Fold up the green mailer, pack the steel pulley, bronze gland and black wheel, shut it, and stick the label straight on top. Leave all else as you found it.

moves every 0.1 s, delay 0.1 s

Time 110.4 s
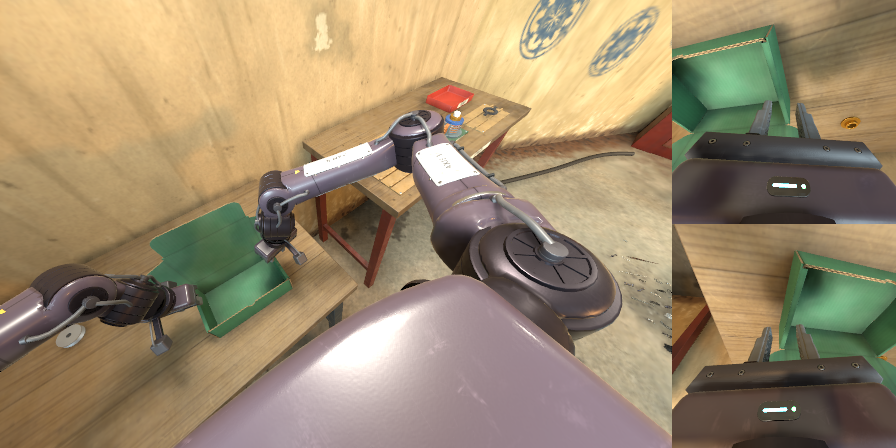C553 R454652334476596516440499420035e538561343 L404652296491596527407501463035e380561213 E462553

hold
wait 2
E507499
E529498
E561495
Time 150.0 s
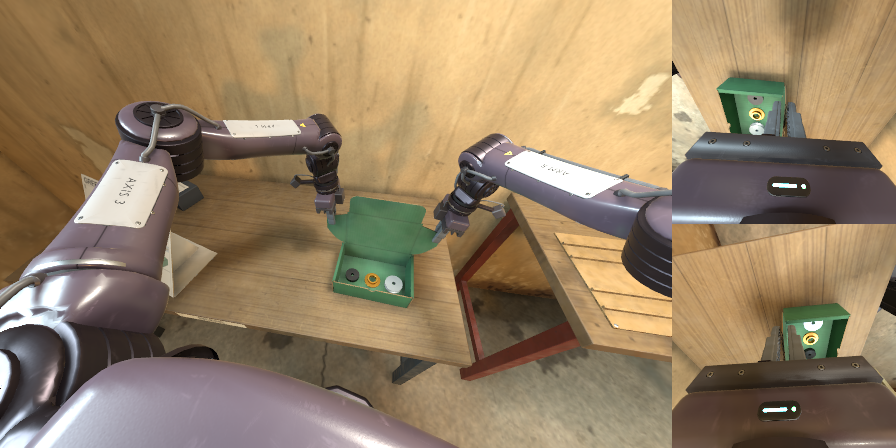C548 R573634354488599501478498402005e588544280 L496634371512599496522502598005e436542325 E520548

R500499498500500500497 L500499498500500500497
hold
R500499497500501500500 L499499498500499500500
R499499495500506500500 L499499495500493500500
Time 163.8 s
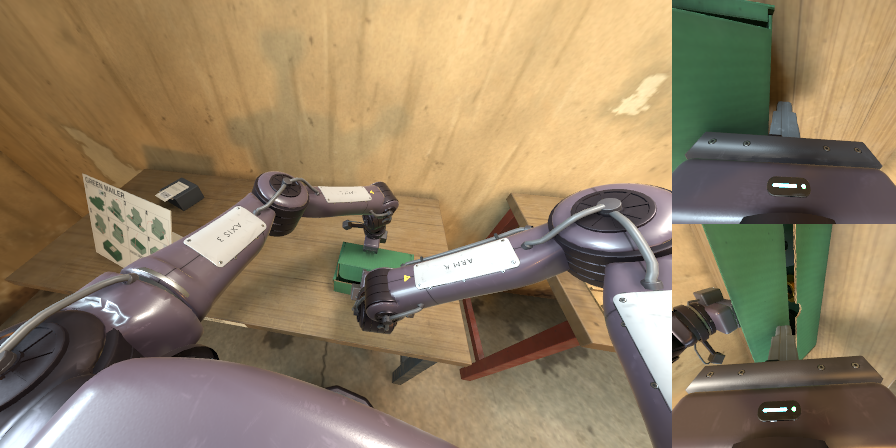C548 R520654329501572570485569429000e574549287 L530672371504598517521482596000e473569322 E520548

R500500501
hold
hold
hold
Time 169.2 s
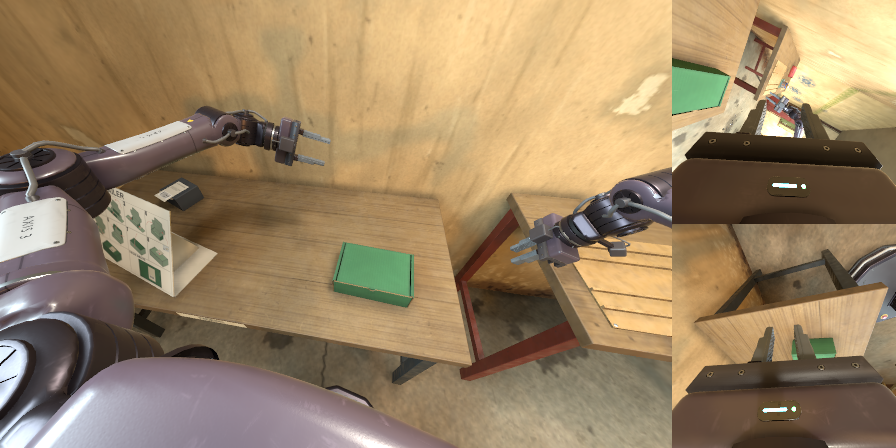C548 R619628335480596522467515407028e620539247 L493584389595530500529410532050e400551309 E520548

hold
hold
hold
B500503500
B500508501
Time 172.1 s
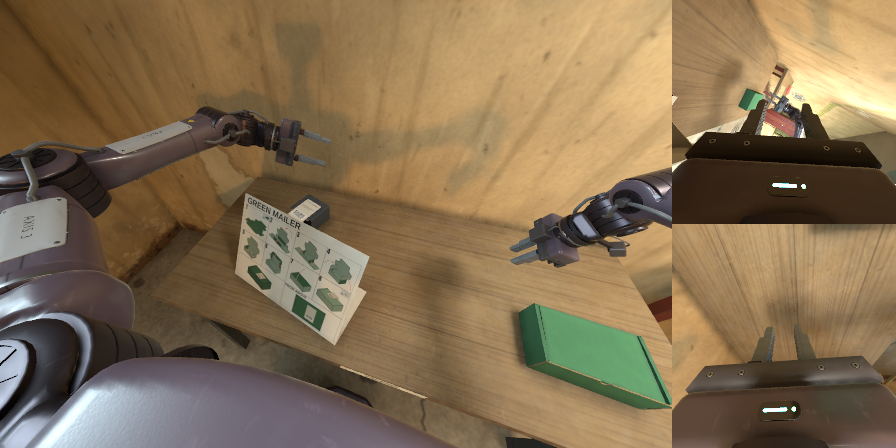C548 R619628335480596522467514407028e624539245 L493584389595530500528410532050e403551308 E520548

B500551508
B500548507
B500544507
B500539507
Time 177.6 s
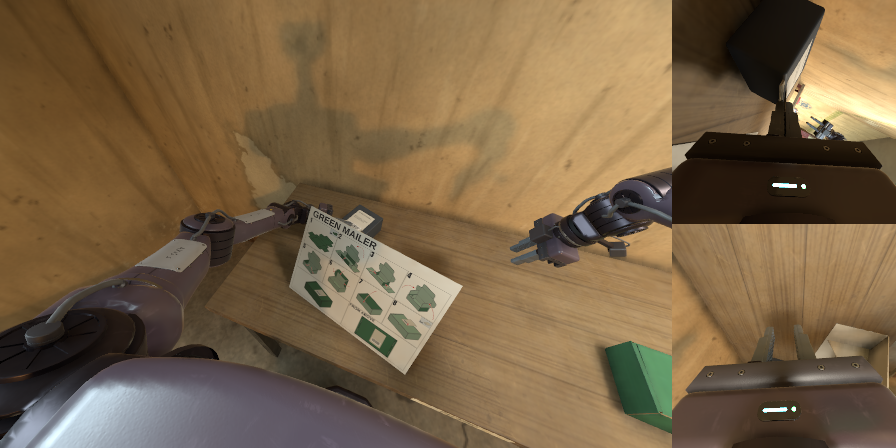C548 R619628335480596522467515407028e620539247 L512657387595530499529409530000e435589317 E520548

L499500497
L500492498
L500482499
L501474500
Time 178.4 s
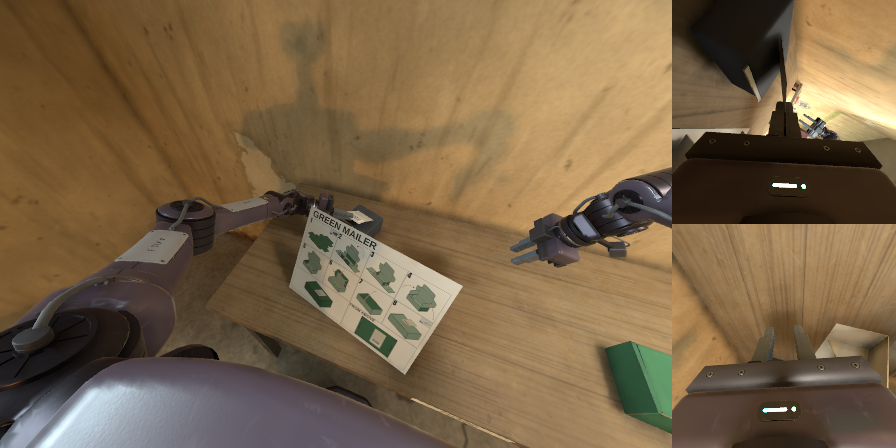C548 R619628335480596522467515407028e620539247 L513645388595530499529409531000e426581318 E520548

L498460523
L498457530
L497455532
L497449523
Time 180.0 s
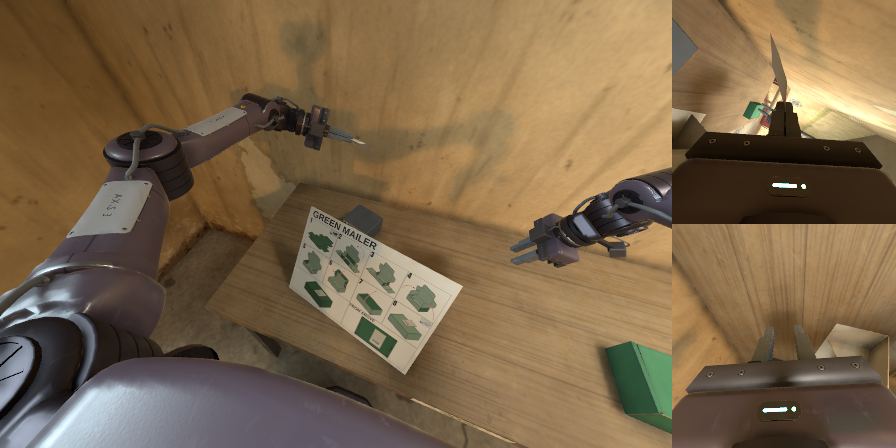C548 R619628335480596522467514407028e620539247 L510583407595530499529409531000e426552323 E520548

hold
hold
L498499498
hold
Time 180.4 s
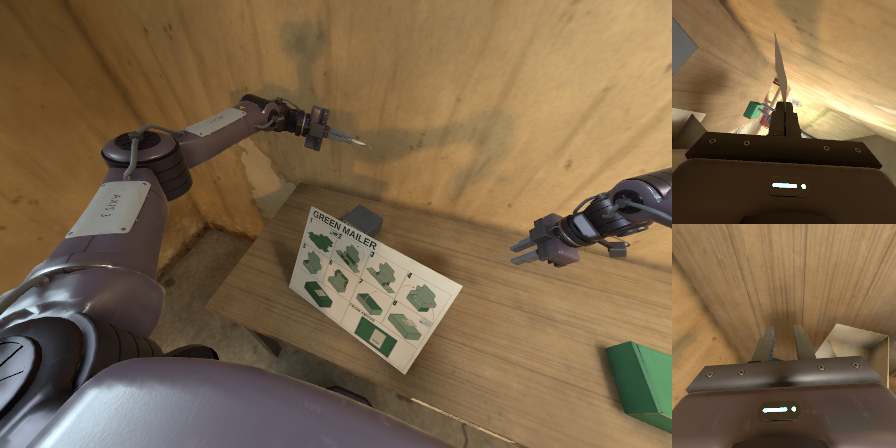C548 R619628335480596522467515407028e620539247 L510583406595530499529409531000e426552323 E520548

hold
B500499500
B499495500
L500499498 B498489499
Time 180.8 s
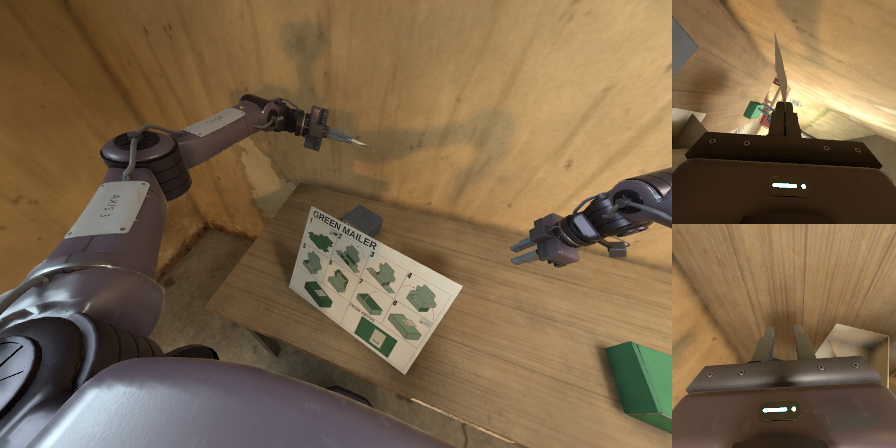C548 R619628335480596522467515407028e620539247 L510583406595530499529409531000e425552323 E520548

B497484499
B496479499
B495474499
B494469498
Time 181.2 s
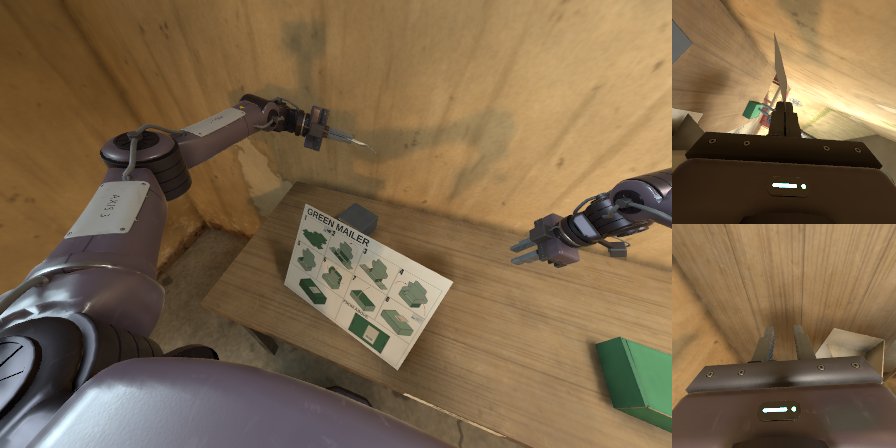C548 R619628335480596522467514407028e621539246 L510583406595530499529409531000e426552323 E520548

B494464498
B493459498
B492456498
B491452497
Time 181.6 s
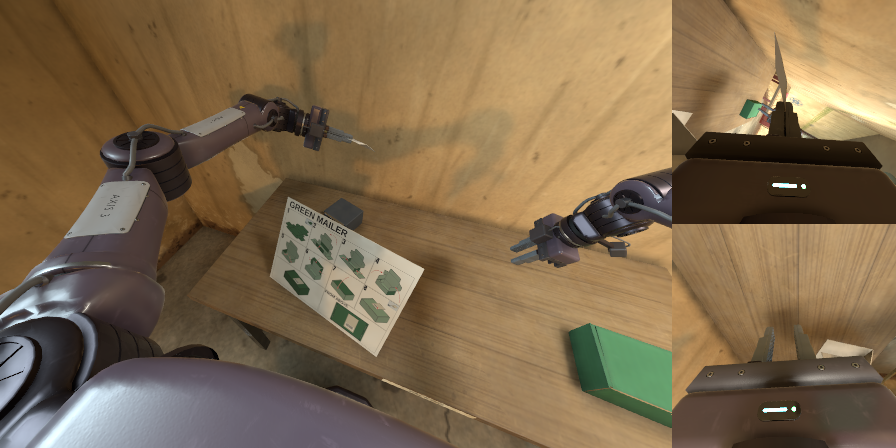C548 R619628335480596522467515407028e621539246 L510583406595530499529409531000e426552323 E520548

B490448497
B490445498
B490443497
B489440497
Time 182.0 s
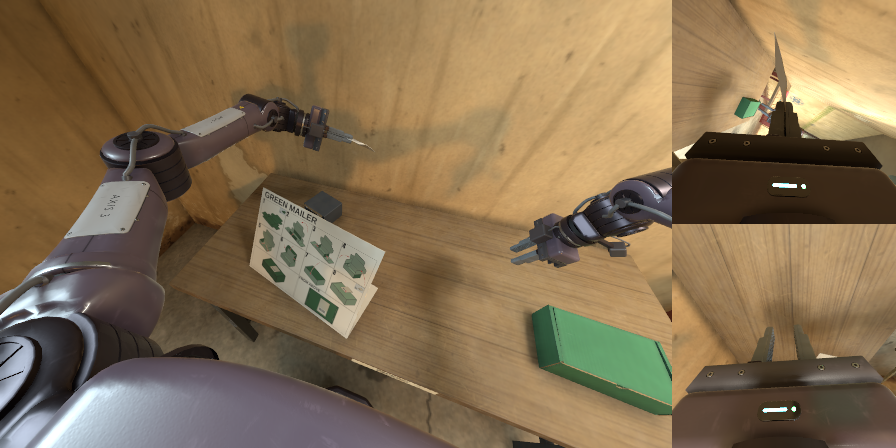C548 R619628335480596522467515407028e620539247 L510583406595530499529409531000e426552323 E520548

B488438497
B488436497
B488434496
B488434496
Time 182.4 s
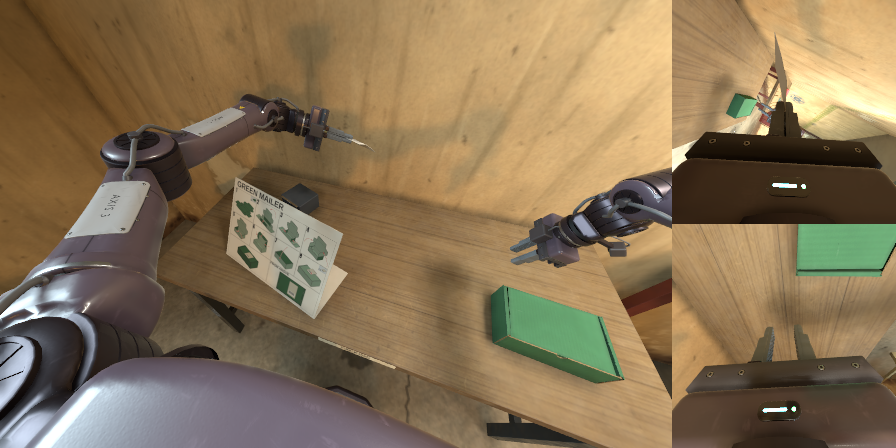C548 R619628335480596522467514407028e620539246 L510583406595530499529409531000e426552323 E520548

B488434496
B488434497
B488434497
B488435497
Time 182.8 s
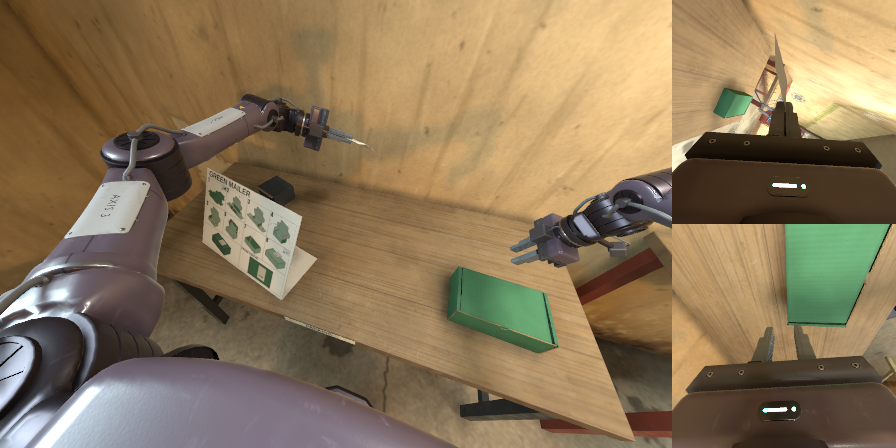C548 R619628335480596522467515407028e620539247 L510583406595530499529409531000e425552323 E520548

B488436497
B489438497
B489440497
B489443497
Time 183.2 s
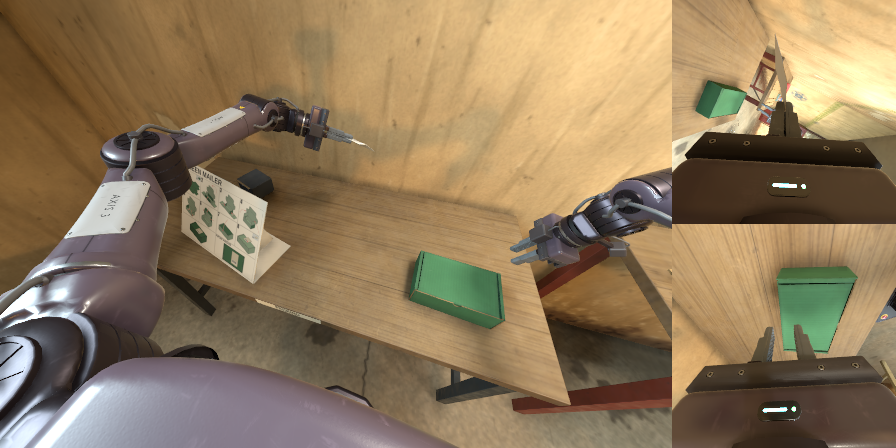C548 R619628335480596522467515407028e620539247 L510583406595530499529409531000e425552323 E520548

B490446497
B491450497
B492453497
B492457498
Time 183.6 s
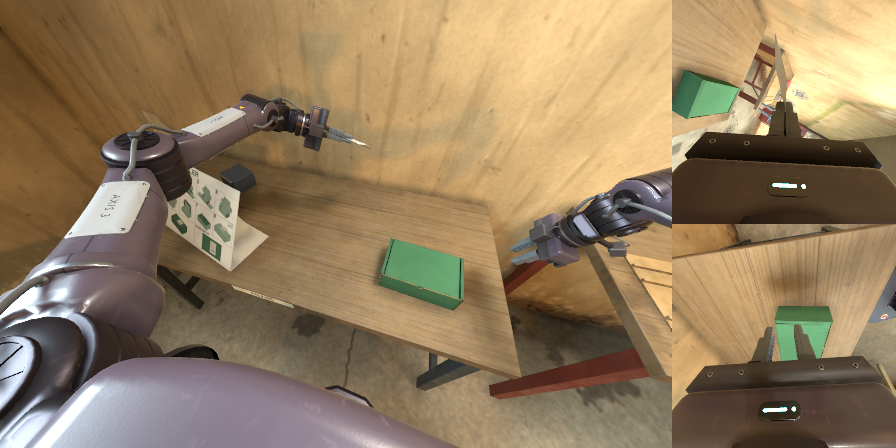C548 R618628335480595522467515407028e619539247 L510583406595530499529409531000e425552324 E520548

B493461498
B494466498
B495471499
B495476499
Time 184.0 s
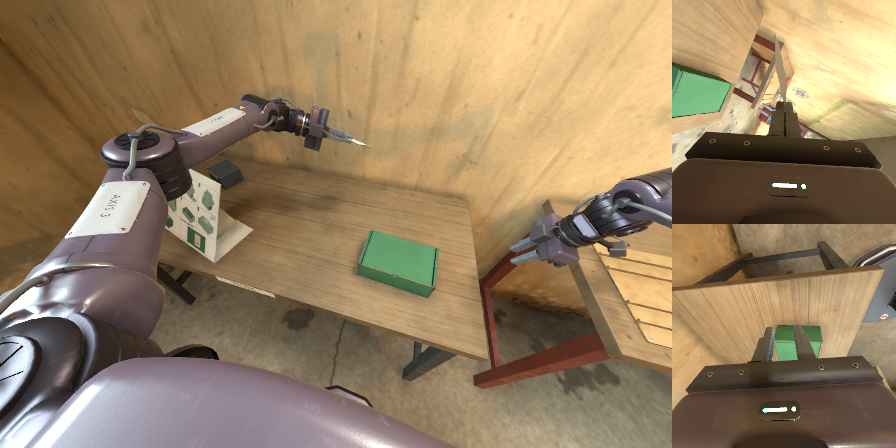C548 R618628335480595522467515407028e619539247 L510583406595530499529409531000e425552324 E520548

B496480499
B498485499
B499491500
hold
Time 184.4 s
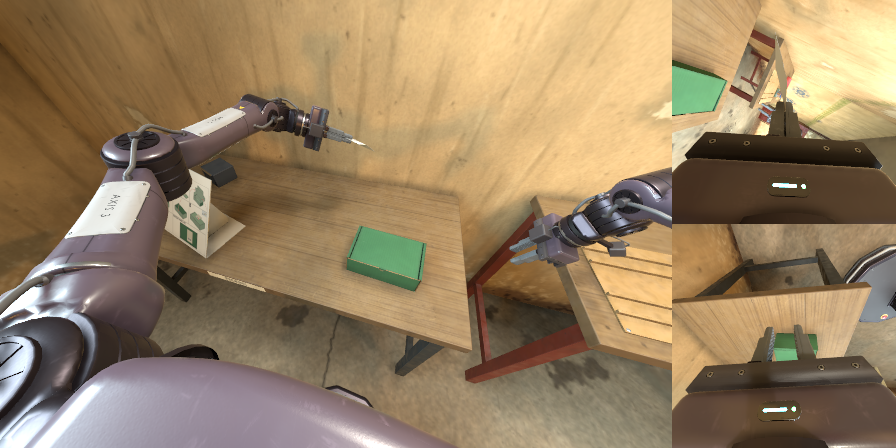C548 R618628335480595522467515407028e620539247 L510583406595530499529409531000e425552324 E520548

hold
hold
hold
hold
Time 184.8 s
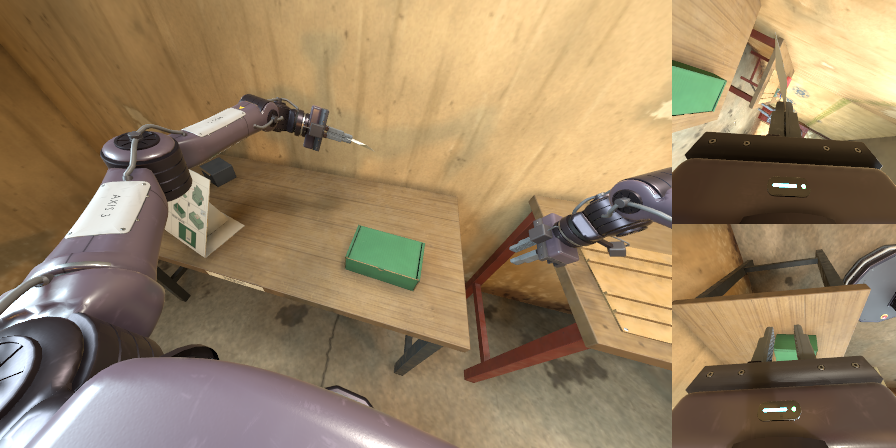C548 R619628335480596522467514407028e620539247 L510583406595530499529409531000e426552323 E520548

hold
hold
hold
hold
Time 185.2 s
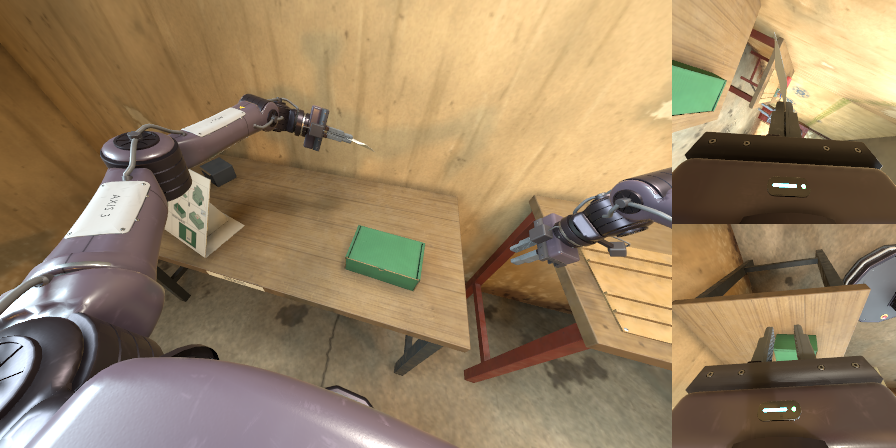C548 R619628335480596522467515407028e620539247 L510583406595530499529409531000e425552323 E520548

L499499498
hold
hold
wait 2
R476505508 L509515484500497500500
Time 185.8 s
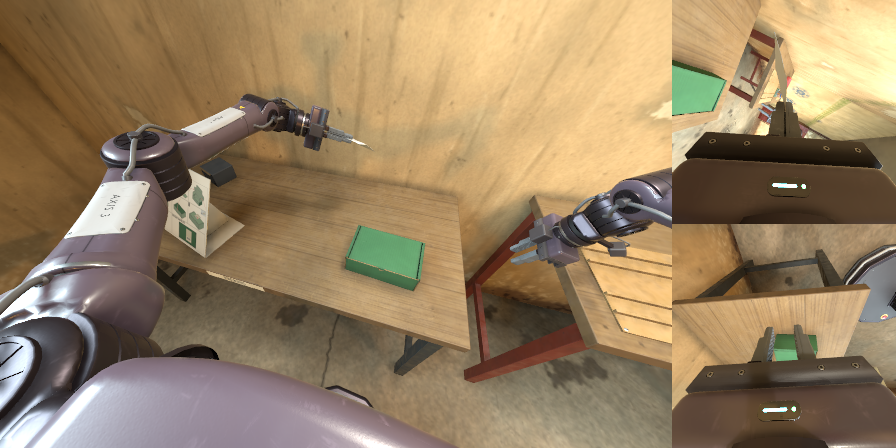C548 R619628335480596522467515407028e620539247 L510583406595530499529409531000e425552323 E520548

R453510517 L519530469500494500500
R443512520500501500500 L520535464500493500500
R444511520 L519533465500492499500
R445513520e479508532 L521533464500492499500
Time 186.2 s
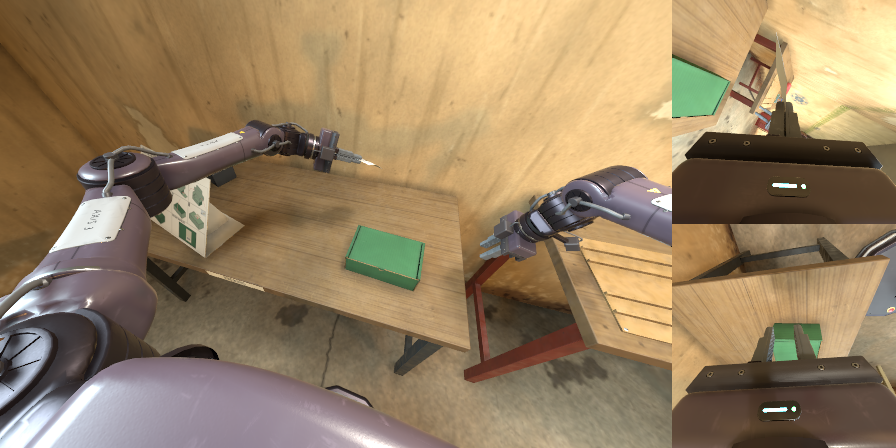C548 R600633342480596522466514407028e617542253 L518595394595530507526409533000e415558319 E520548

R450512518500501500500e478505530 L523533464500493500500
R469507510e484504520 L523534465500493500500
R490502502500500500500e494505508 L522534465500493500500
Re498502503 L522533464500493500500
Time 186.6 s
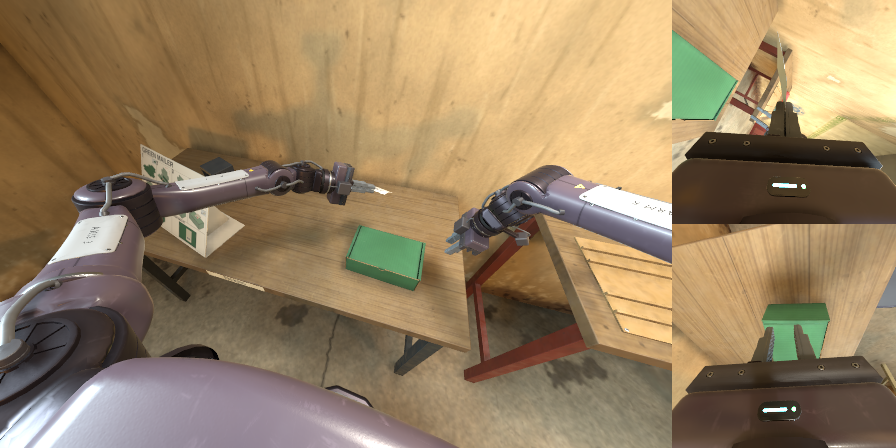C548 R582637348481596522465514407028e610544263 L528611379594530518522409536000e410567314 E520548

L523533464501493500500
R501499498 L522535464501493500500
L521534466500493500500e513522500
L521534466500493500500e516522501
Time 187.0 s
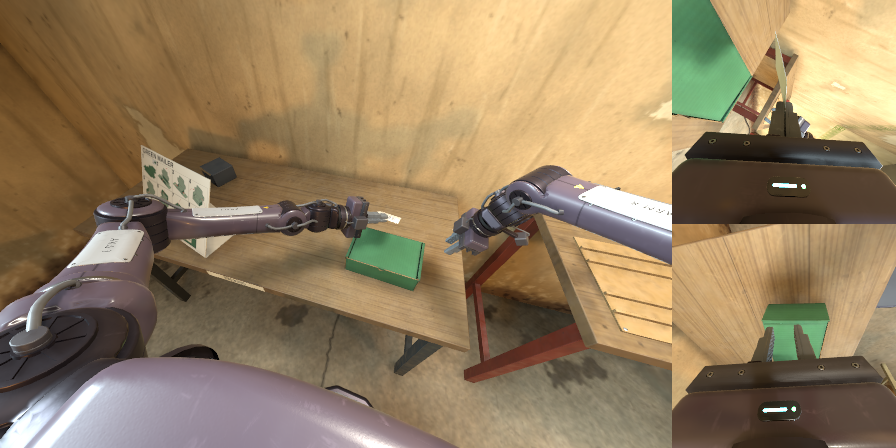C548 R582637349481596522465514407028e610544264 L538626364591530528518409538000e410575313 E520548

L520531468500493500500
L512519479
L503505492500498500500
L499500499
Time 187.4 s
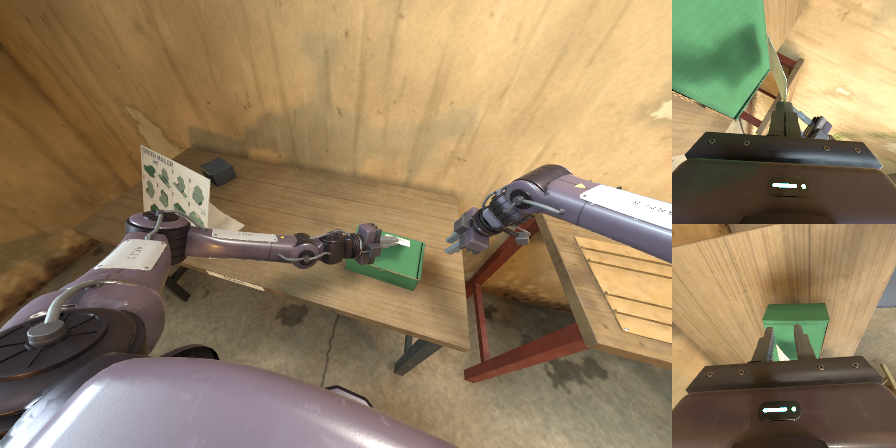C548 R582637349480596522465514407028e610544263 L544637354589530535515409539000e415584312 E520548

L499499500
hold
hold
L500499500
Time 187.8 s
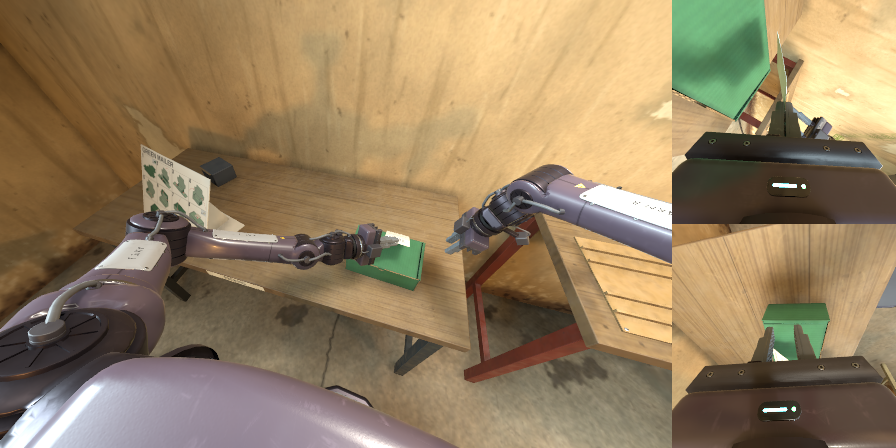C548 R583637349481596522465514407028e610544263 L545637354588530536515409540000e416584312 E520548

L500499501
hold
hold
hold
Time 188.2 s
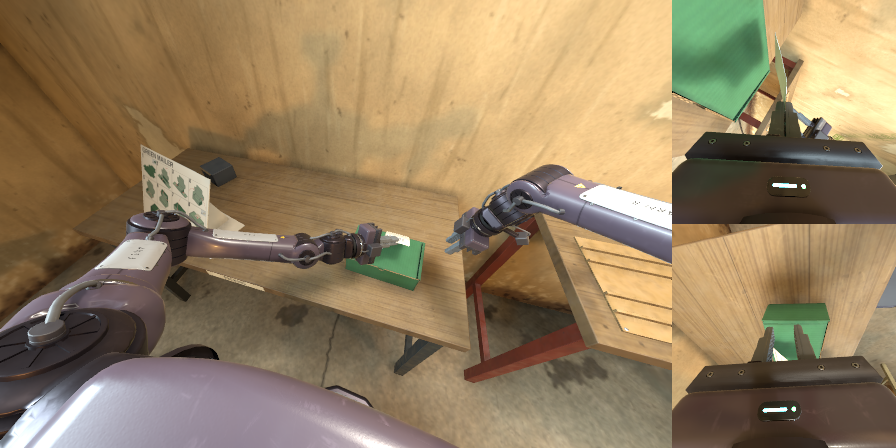C548 R582637349481596522465514407028e610544263 L545637354589530536515409540000e416584312 E520548

L500508500
L500518501500501500500
L499520498
R496500501 L498517495
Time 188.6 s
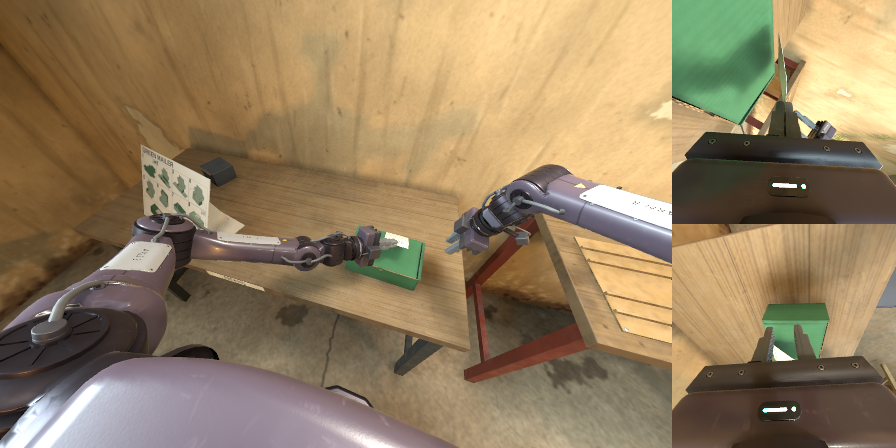C548 R582637349481596522465514407028e610544263 L545642355589530535515409540000e417586312 E520548

R477504510 L497514493
R456508520 L497513492
R446511526 L497513493
R447512526 L497514494
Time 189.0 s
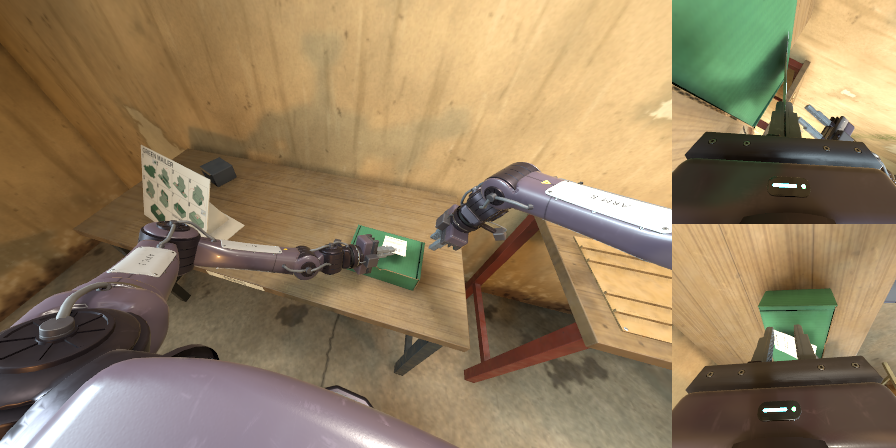C548 R570639355480596522466514407028e604546270 L544648352589530535515409540000e418589311 E520548

R454518521e460514528 L498514495
R463524514 L498513496
R475528508 L500508496
R487528503
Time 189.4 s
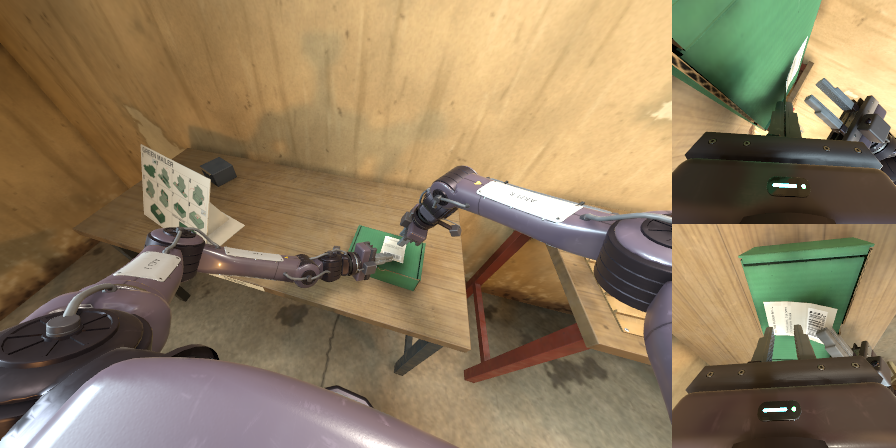C548 R551649364481596521466514407028e588553281 L543655351589530535515409540000e420592309 E520548

R495523500
R499516499
R500508499
L501496498
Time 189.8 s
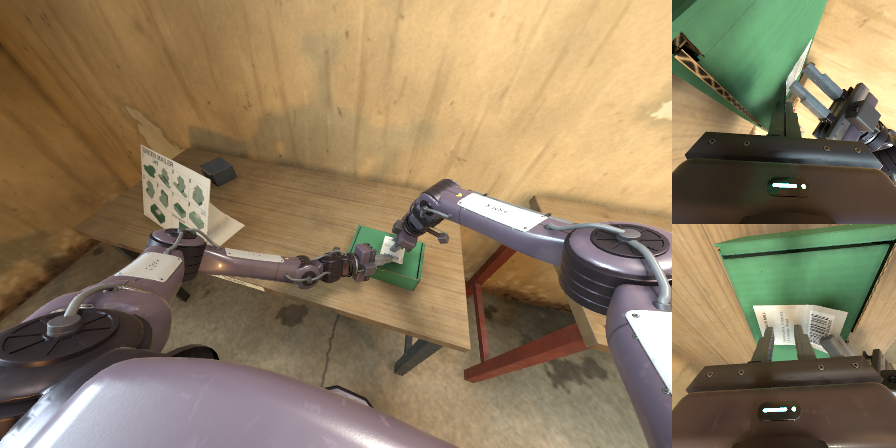C548 R548657365480596521466514407028e583559283 L543656351589531535515410540000e420593309 E520548

hold
hold
L501495498501500499513
hold
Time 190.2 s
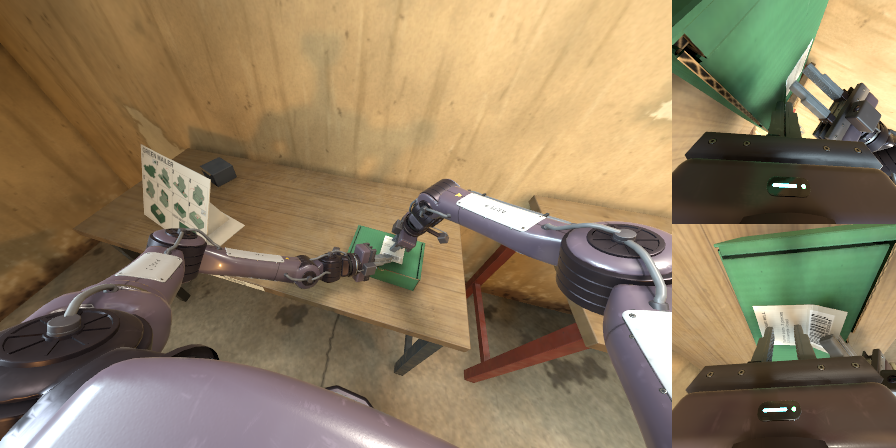C548 R548657365480596521465513407029e582560284 L543656351589531535516410540000e420593309 E520548

hold
hold
hold
hold
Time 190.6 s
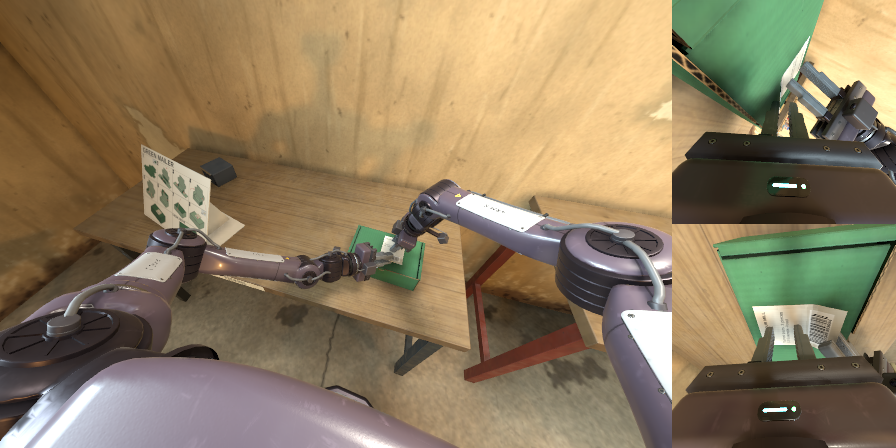C548 R549658365481596521465513407028e582560284 L543655351589530535515409540013e420593310 E520548

L500498499
L500496498
L498495494
L495496487
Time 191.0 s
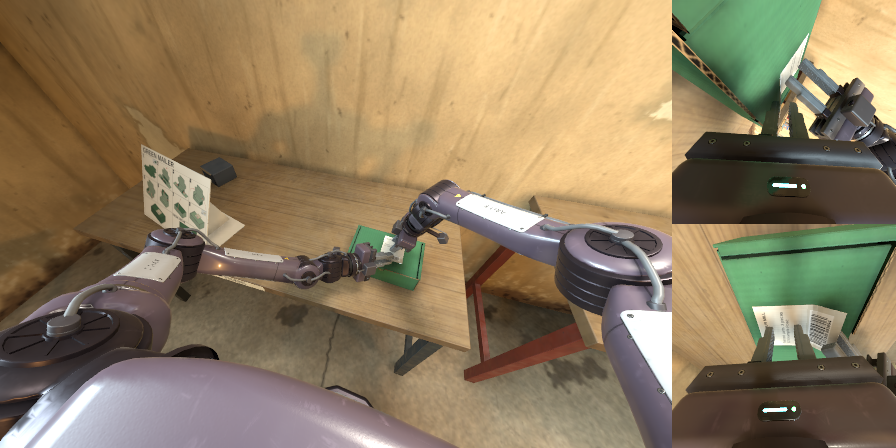C548 R549658365481596521465514407028e582560284 L543654350589530535515409539014e420592310 E520548

L493497481e493497498
L493498481
L483493489499499501500
L464487500496496504500
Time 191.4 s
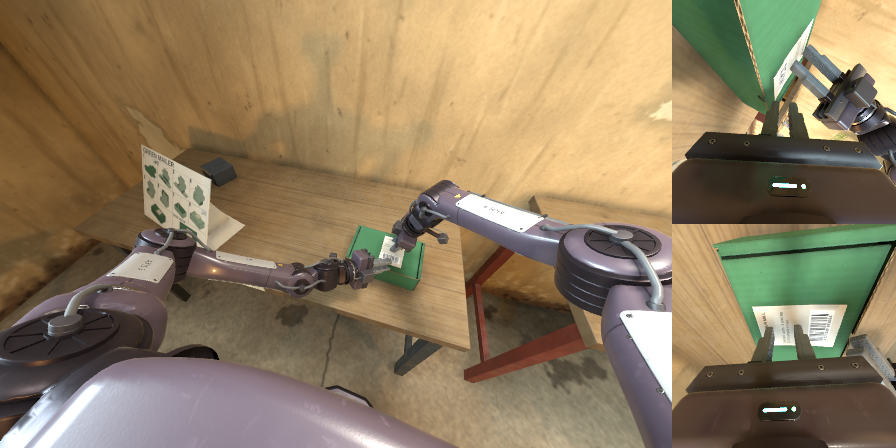C548 R549658365481596521465514407028e582560284 L540653343589530535515409540014e416591308 E520548

R499498494 L452482512494494506500
R496490486 L450482518492492506500
R493488480 L452481523491490506500
R494495478 L454482526489489507500e477469491
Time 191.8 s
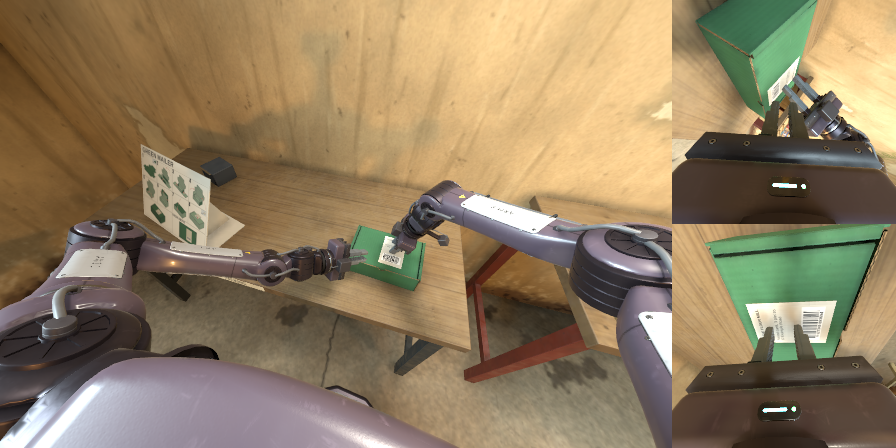C548 R547656361481596522465514407028e586558282 L519646348581541541517416551014e401580303 E520548

R495505481 L456482529488488507500
R498512491 L455484531488487508500
R500511498 L454485531488487508500
L454484531488487507500
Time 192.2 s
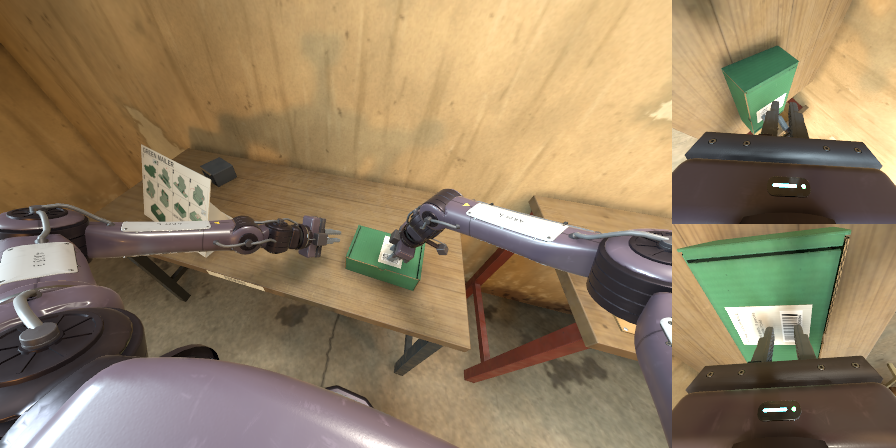C548 R545658356481596522465514407029e590559280 L498638362568557546515428568014e391567298 E520548

R500504499 L465487523491490506500
L484494511496495503500
hold
hold
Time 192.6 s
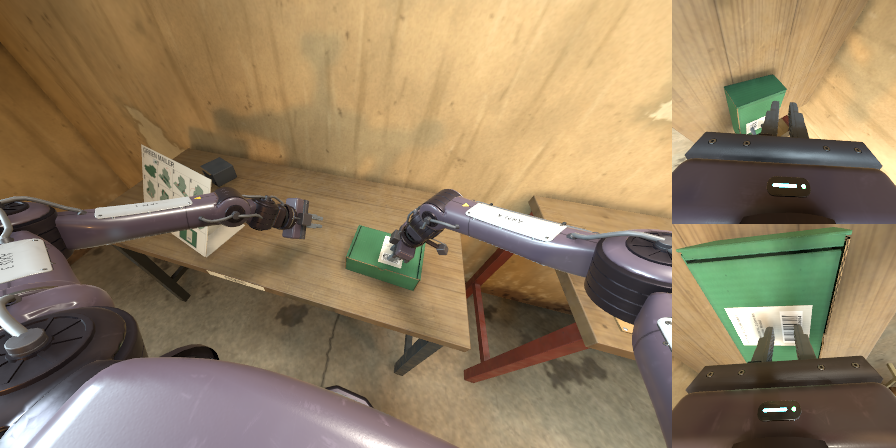C548 R546658356481596521465514407028e590559281 L486634370558566547510437577014e388562296 E520548

hold
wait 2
L502500498
hold
hold
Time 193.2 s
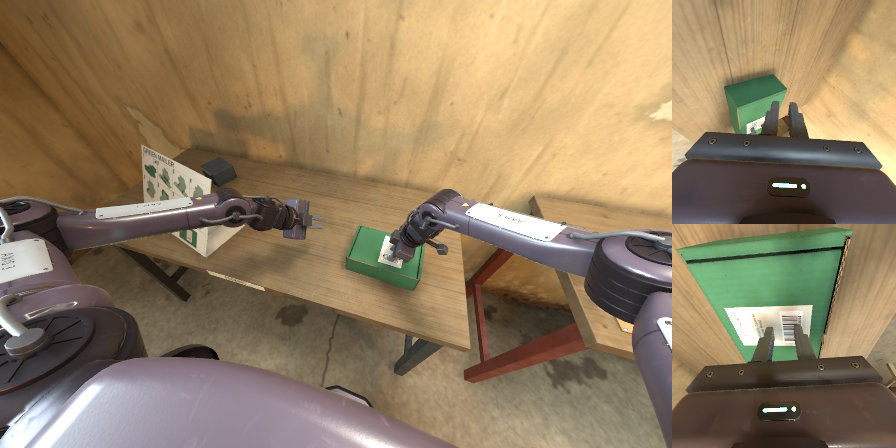C548 R546658356481596521465514407028e590559281 L487634370558566547510437577014e388562296 E520548

hold
R500492499 L495494490492494508540
R503481497501501500540e506487498 L489488481484488516540
R521474485503503499540e526481486 L487483477483486518540
R540475470505505498540 L486484477484487517540
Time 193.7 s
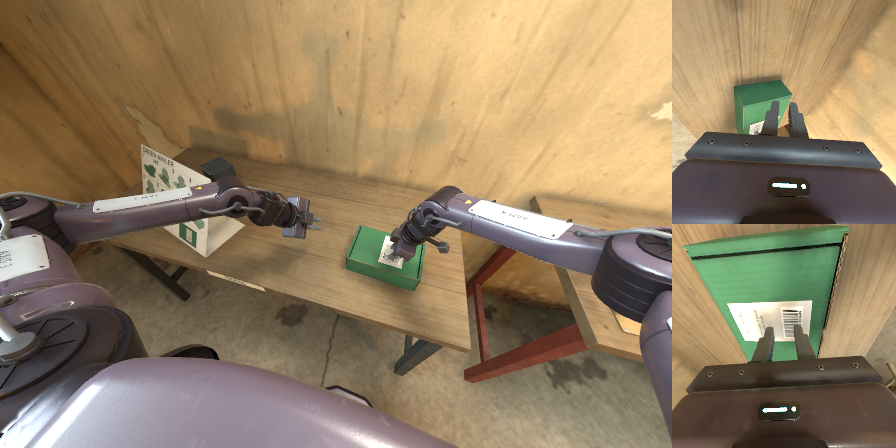C548 R546654355481596522465514407028e592556279 L484632365546578543510447585014e389561297 E520548

R548475464506506497535 L492488484490492512540
R548477464506507497500e540483459 L498495493496497505531
R546477465505507497500 L499499499499499501500
R545477465505507497500 L498500500
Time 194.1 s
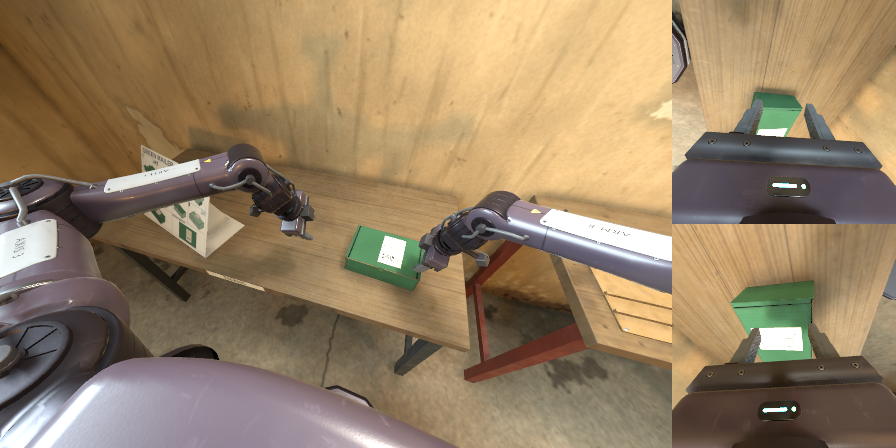C548 R564644342487594532457523413068e611548263 L480628360528590535506462592068e394559304 E520548

R546477465505506496500
R547478465505506496500
R548478465505507497500e518497444
R544479467505507497500e513499446 Le502498503
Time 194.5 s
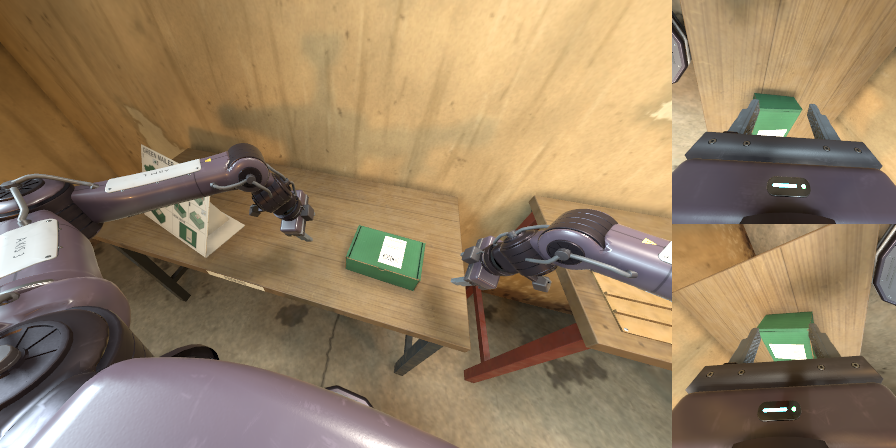C548 R586634327496591540450533420070e625545239 L480628360527590534506463593070e394559304 E520548

R526486480
R508496493
hold
hold
